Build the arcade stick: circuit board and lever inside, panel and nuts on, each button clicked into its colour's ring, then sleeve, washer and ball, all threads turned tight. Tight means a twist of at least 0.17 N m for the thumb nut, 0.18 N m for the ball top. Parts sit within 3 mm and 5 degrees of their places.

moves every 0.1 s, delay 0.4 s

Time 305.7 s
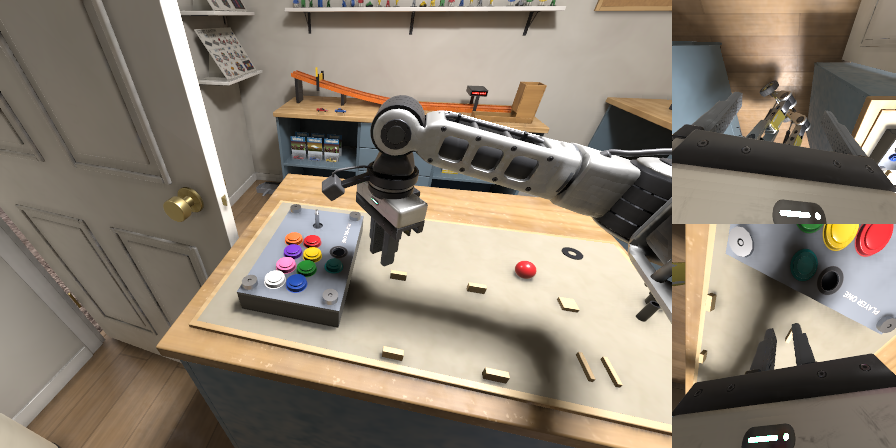C537 R520584337500600500457500590023e587542312 L395560247500600500543500590110e374536185

R553500496
R553500495
R553500495
R553500496
R553500496
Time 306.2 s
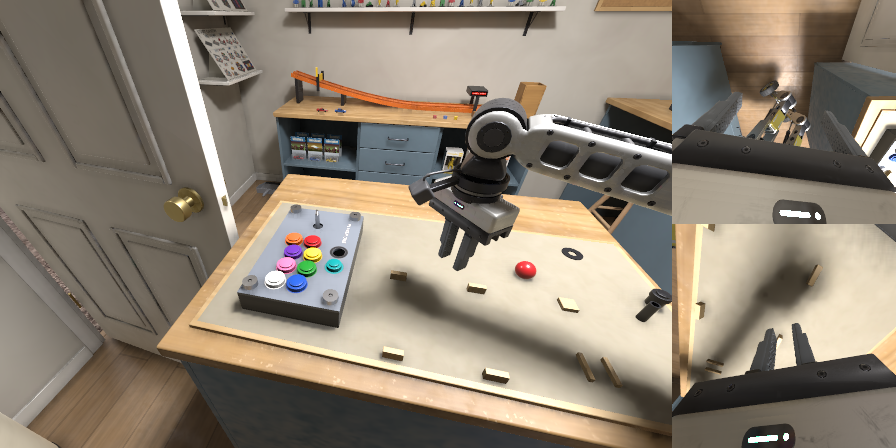C537 R546584335500600500457500590023e608539294 L395560247500600500543500590110e374536185

R553500496
R553500496
R553500496
R552500495
R553500495e504498480
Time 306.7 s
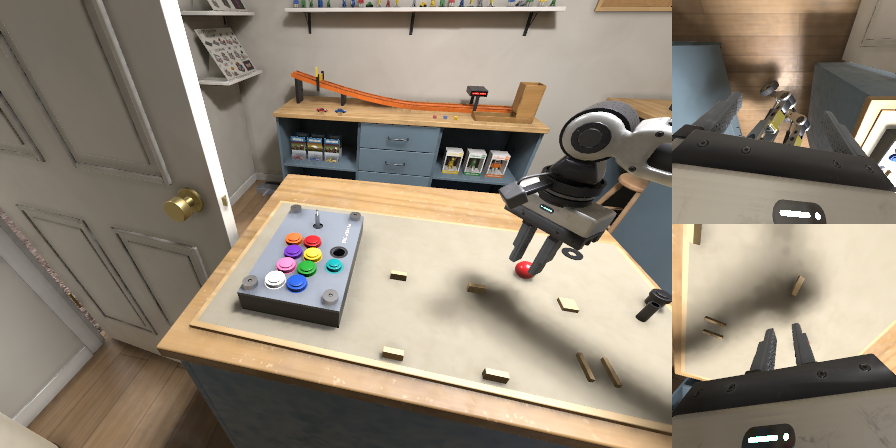C537 R578584332500600500457500590023e619534273 L395560247500600500543500590110e374536185

R553500496
R553501496
R552502496
R548506496
R541511496
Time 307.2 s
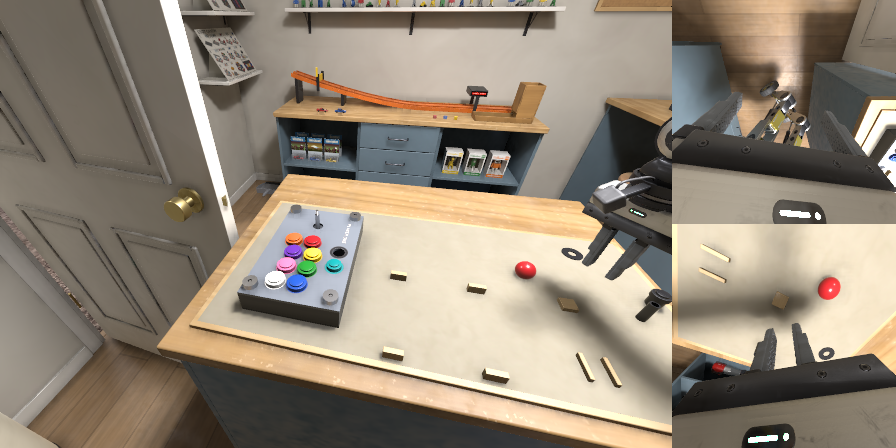C537 R607585329500600500457500590023e623531259 L395561248500600500543500590110e374536185

R525515498
R509515500
R501510501
hold
hold
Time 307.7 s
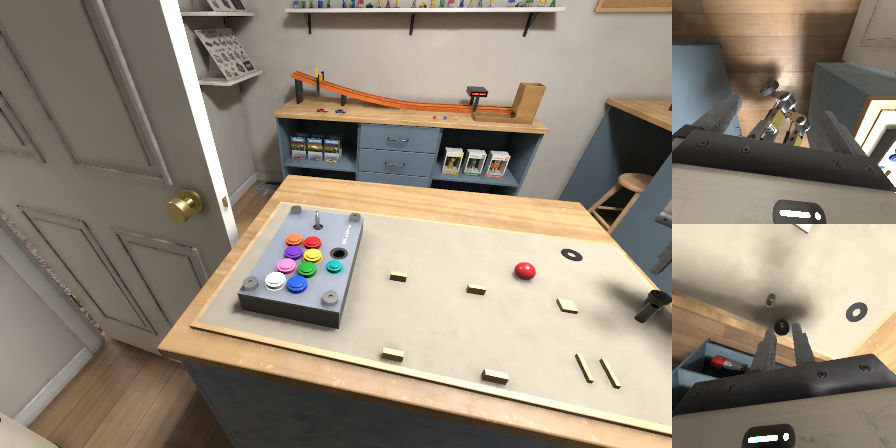C537 R634588327499600500457500590023e623530256 L395561247500600500543500590110e374536185

hold
hold
R500507500
R500513500
R500514501
R500511500
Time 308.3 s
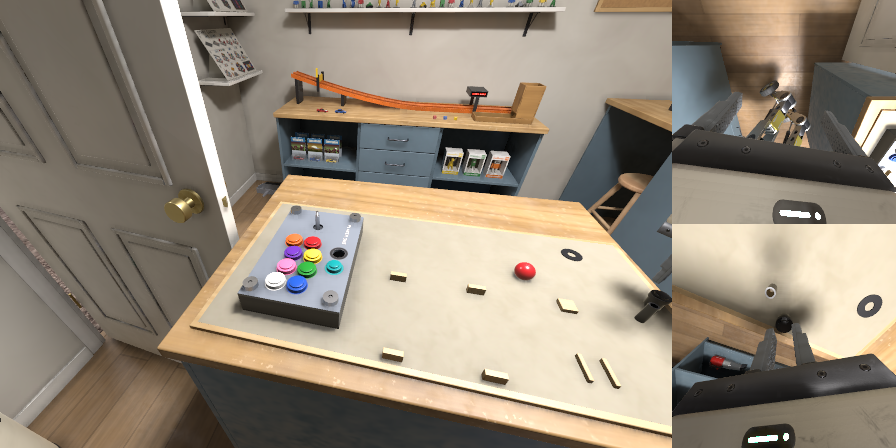C537 R636592327500600500457500590023e623530256 L395561248500600500543500590110e374536185

R500506500
R500502500
R500502500499500500489
hold
R500502500500500500500
